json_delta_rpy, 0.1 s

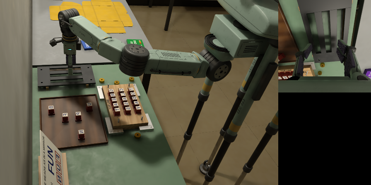R 776 -280 80, -1 0 -100, -13 -99 0, 76. Base. Camera 881 838 879, -30 -71 -63, -95 28 14

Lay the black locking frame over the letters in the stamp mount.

{"arm": {"position": {"x": 5.3, "y": -2.9, "z": -2.9}, "rotation": {"roll": 0.0, "pitch": -0.2, "yaw": 1.7}}}
